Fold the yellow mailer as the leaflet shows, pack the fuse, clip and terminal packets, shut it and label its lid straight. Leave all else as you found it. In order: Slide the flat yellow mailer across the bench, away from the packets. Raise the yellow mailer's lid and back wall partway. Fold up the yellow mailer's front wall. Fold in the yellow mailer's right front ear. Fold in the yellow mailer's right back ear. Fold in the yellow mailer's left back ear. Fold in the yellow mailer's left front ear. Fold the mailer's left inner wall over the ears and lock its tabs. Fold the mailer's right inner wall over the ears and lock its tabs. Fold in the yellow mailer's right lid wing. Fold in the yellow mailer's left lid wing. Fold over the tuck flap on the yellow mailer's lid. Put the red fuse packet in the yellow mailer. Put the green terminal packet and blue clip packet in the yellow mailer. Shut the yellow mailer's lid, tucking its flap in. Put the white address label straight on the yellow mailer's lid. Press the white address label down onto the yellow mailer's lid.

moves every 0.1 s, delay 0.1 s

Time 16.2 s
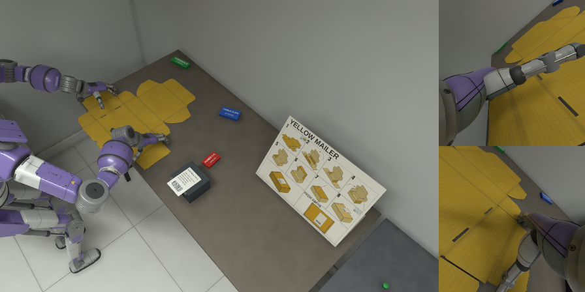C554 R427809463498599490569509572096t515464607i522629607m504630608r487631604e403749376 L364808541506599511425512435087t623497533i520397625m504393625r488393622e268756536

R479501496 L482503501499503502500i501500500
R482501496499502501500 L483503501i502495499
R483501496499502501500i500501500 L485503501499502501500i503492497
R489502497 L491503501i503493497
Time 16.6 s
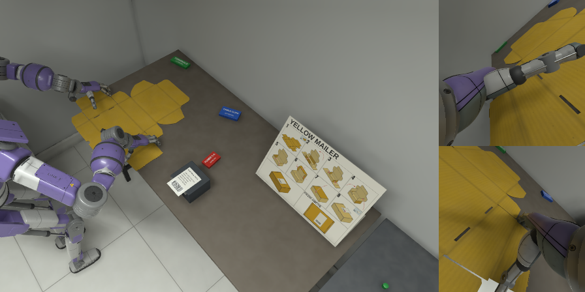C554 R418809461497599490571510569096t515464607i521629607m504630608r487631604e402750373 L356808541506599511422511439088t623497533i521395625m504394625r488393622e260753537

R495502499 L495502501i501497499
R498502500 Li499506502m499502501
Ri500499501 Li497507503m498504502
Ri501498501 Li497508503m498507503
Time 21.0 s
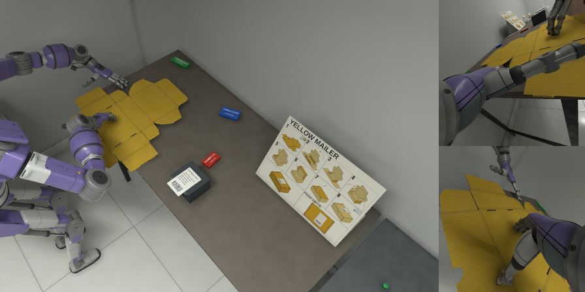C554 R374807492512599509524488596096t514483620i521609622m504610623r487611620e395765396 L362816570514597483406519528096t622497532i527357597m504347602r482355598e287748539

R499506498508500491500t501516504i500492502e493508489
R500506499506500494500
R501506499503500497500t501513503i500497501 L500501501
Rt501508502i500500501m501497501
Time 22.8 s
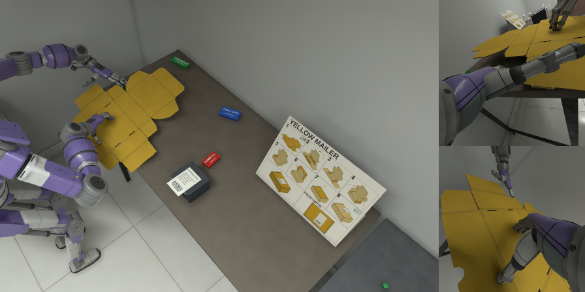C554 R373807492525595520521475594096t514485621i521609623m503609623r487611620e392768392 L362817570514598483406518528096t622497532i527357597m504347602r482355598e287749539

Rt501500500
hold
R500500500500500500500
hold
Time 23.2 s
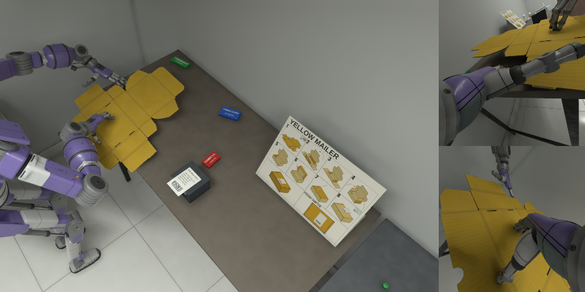C554 R373807492525595520521475594096t514485621i521609623m503610623r487611620e392768393 L363817570514598483406518528096t622497532i527357597m504347602r482355598e287749539

hold
hold
R500500500500500500500
hold
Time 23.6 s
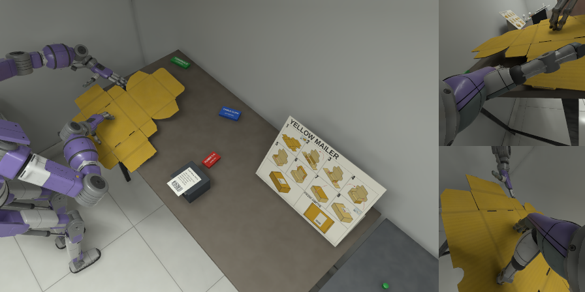C554 R373807492525595520521475594096t514485621i521609623m503610623r487611620e392768393 L363817570514598483406518528096t622497532i527357597m504347602r482355598e287749539

hold
hold
L509500496
Rt501500500i500500499m501501500 L518500491
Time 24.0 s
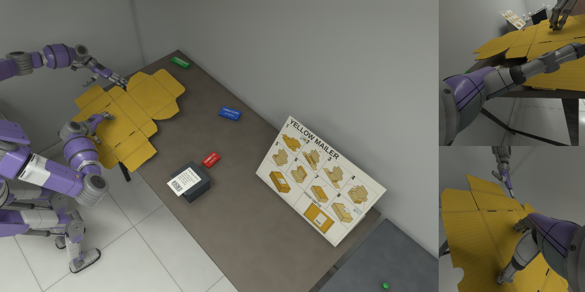C554 R373806492524595519521475595096t514485621i521609623m503610623r487611620e393768393 L363817570514598483406518528096t622497532i527357597m504347602r482355598e287749539

Rt501498500i500501499r500501499 L522500489
Rt501497499i500503498m500502499r500502499 L522500489
Rm500502499 L522500489
R501502500500500501500t502498498 L521501490
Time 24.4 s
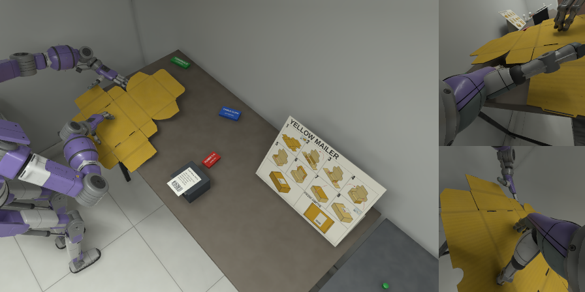C554 R373806492524595519521475595096t514484621i521610622m504611623r487611619e393768393 L371817566514598483406518528096t622497532i527357597m504347602r482355598e292749538

R503505500496500505500 L513500493
R505508500492500510500t502498499
R504507501490501512500t501498499
R504508500489501513500 L500501501i500499499
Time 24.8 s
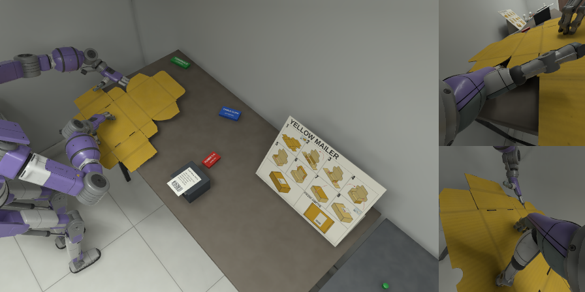C554 R373807492518597514523482596096t515482619i521612621m504612622r487613619e394766394 L376817563514598483406518528096t622497532i527357597m504347602r482355598e296749536

R504508500489500513500t500505502i500497501m500498501 Li500498498
R503509499489500512500t500512504i500493503m500496502 Li500497496
R502509499491500508500t500519505i500489503m500493502 Li501496494m500501501
R501510498494500504500t500520504i500490503m500492503 Li501495493r500500498
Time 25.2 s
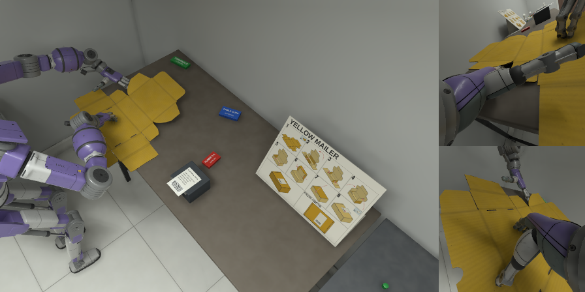C554 R374807492501600502524498597096t515484620i521609622m504613620r487613619e397763398 L376817563514598483406518528096t622497532i526358598m504346601r482355598e297749536

Rt500513503i500493502m500493503 Li501494492r500498497
Rt500508502i500495502 Li500496495r500499499
Rt500505501i500496501m500494502 Li499499499r500500501
Rt500503500i500498500m500495502 Li498502503m500501502
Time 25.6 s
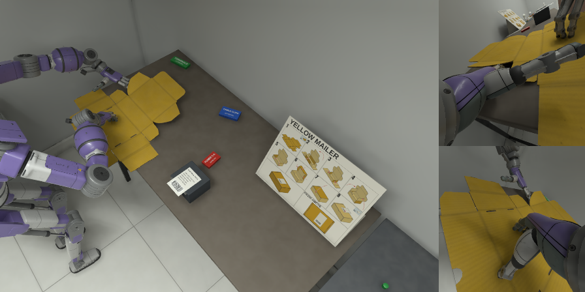C554 R374807493498600500524501597096t515493623i521606623m504613621r487613619e398762399 L376817563514598483406518528096t622498532i528355594m504347602r482353595e297749536

Rt500498500i500501500m500497502 L502498501500500500500i497504506m500503504
Rt500496499i500502500m500498502 L504491504504505500500i498505506m500501502
Rt500494499i500503500 L507483506509510500500i500502503
Rt500494498i500503499m500499502 L507475506510514500500i503498497m500499498
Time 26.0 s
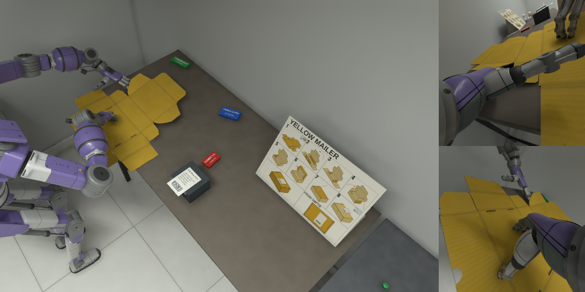C554 R374807493499600500524501597096t515492623i521607623m504612621r487613619e398762399 L377816564513598485406517531096t622498532i524360601m504348604r482355597e298748536

Rt500495499 L504469504508515502500i504494492m500499498
Rt500496499i500503499 L499464501506515504500i505495494
L495462496504515506500i505494492e499475510
Rt500498499i500502499 L490464492503516506500i505491488e494476510
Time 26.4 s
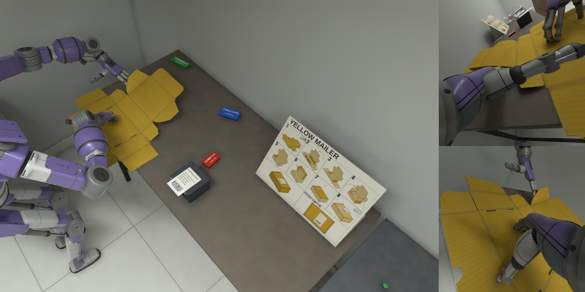C554 R374807492499600501524499597096t515486621i521609622m504613620r487613619e397762398 L378804566508600496415509551096t622498532i526362602m504347602r482355597e300741539

L486469487503516505500i504489487
L480476481502515503500i503488486
L473483475500514502500i502491489
Rm501498502 L468493470499510500500i502491487
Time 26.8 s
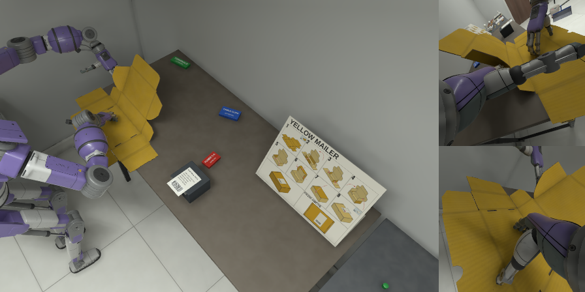C554 R374807493499600501524499597096t515484621i521611621m503614620r487613619e398763398 L371791562500600501427500568096t622498532i527358598m504347602r482355597e294733543

Rt500502500i500499500m501497502 L467501468
Rt500503501i500498501 L469508470i504492489e458500504
Rt500504501i500497501 L475510474i506495494
Rt501507503i500496502m501495503 L485508482i507498498
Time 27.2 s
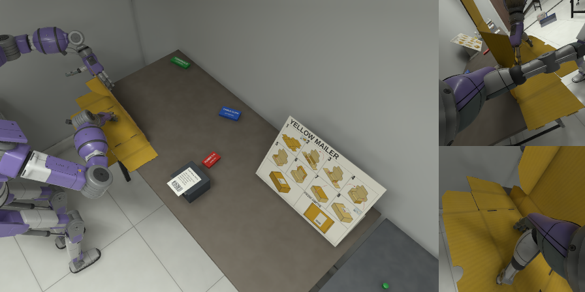C554 R374807493499600501525499597096t515485620i521611621m503614620r487613619e397763398 L359789552501600502433499574096t622498532i525356595m504347602r482355597e276733546

Rt501509503i500495502 L496504495i507504505
Rt500508502 L516496513i505509510
R499511498495500502500t500505501i500497501 L532490528i502508510
Rt500501500i500499500m501495502 L540493534500499501500i496508509
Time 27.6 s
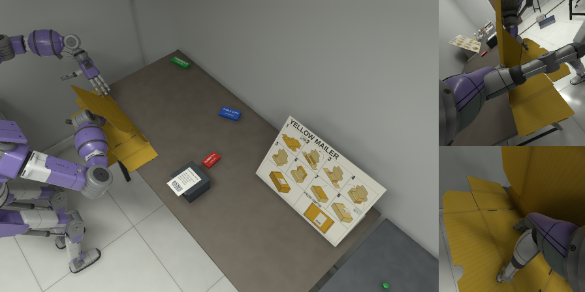C554 R374807492499600500525500597096t515488622i521609622m503615620r487613619e398762398 L356791549501600500433500574096t622498532i532355595m504347602r482355597e274733546

Rt500499500 L537499535500496501500i491505504
Rt501498499i500501499m501497502 L512503527500490500500i489496495
R499511498495500502500 L489502521500484498500i489494492e479498505
Rt500499500 L475502519499481497500i496491489
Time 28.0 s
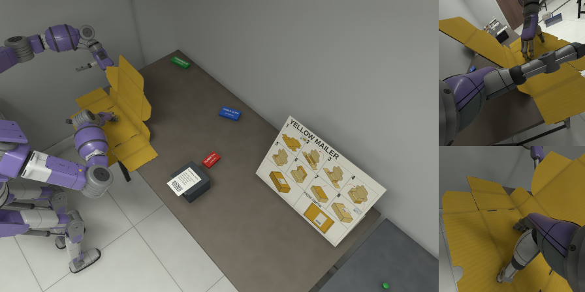C554 R374807493498600500525500597096t515487621i521609622m503614620r487613619e397762399 L369789561500600499428501570096t622498532i523362603m504347602r482355597e292733544

Rt500503501i500498501m501496503 L474502517499482498500i504494492
Rt500510503i500495502m501494503 L472500514499485499500i508498498
Rt500513503i500493503m501493504 L468497509500489500500i507502503
Rt500511503i500494502 L463493502501497501500
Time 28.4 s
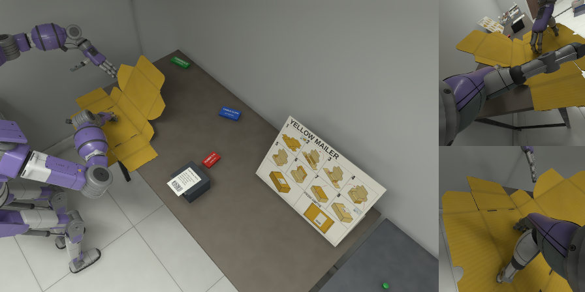C554 R374807492499600500525500597096t515487621i521609622m503614620r487613619e397762399 L358789568503600498413504549096t622498532i523353592m504347602r482355597e275733546

Rt500507502i500496501m501494503 L460492495501504503500i501502503
Rt500502500i500499500m501495502 L472494495501505503500
Rt500499500i500501500m501496502 L487497498
Rt500497499i501502500m501497502
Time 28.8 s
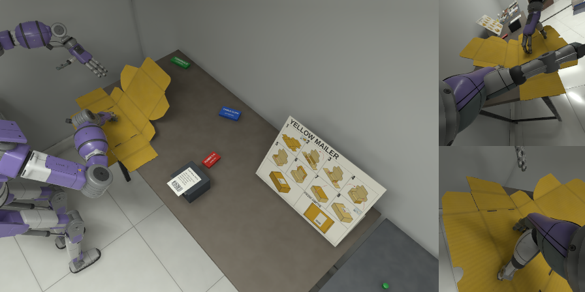C554 R374807493498600500525500597096t515491623i520607623m503614621r487613619e398762399 L344786568501600500413501549096t622498532i526356596m504347602r482355597e261729546

Rt500496499i501502499
Rt500496498
Rt500496499i500502499m501498502 L500501501
R499509497t501496499i500502499 L501502497500501501500t496508515i497515514m500517513r504523517
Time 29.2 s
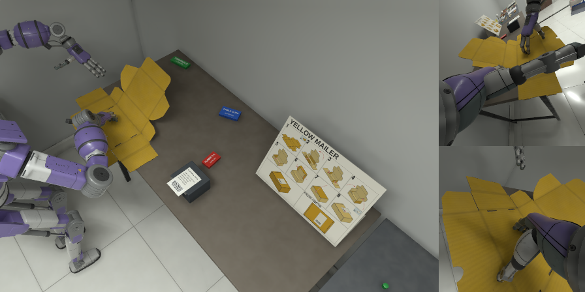C554 R374807493499600500525500597096t515488622i521608622m503614620r487613619e397762399 L342786567500600500413500550096t622498532i526356596m504347602r482355597e260729546

R498498494496499502500t499492498i500507497m501503499r500505497 L508505480501504502500t481519543i495524519m500531516r505524516
R496488488498498501500t503484493i500514491m501509494r500511492e507491494 L516509462502507503500t460526560i495516512m500524508r504512507e506500501
R492488474504496499500t502481487i500517488m501511491r500514489 L520510452502509504500t437527557i497502499m500504494r502497493e511499502
R487497458509495497500t502485488i500514489m500512491 L520510449503510504500t419520536i499494494m500496492
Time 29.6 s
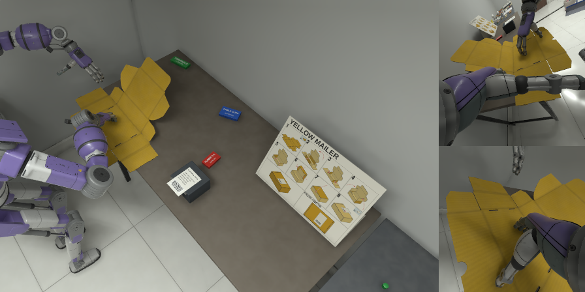C554 R373805490498600499524501597096t515479619i521616619m504617619r487617616e399761397 L345788560498600502416497554096t606516572i522376613m504374616r487376612e261729546

R483506450512493497500t497493492i500508493m500508493r500509493 L520511449503510504500t431512515
R482509451513492497500t498497496r500505496 L521512452502509503500
R480513453514490498500t499499498 L526514456502509503500
R478516457513489499500 L530516461502508502500t494500499
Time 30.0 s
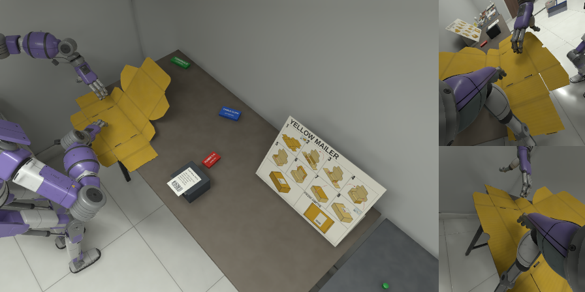C554 R367806472502599516514484598096t515464608i521629607m504630609r487630606e396759372 L353792538493599507425490565096t521537608i521370607m504370609r487369604e269732546

R476519457512489499500 L534518461501509501500e542511495
R475521460511491500500 L532519465501508501500
R472524465508493500500 L525524472501505501500
R471527473505496500500e473506478 L515529481500502500500t500500499
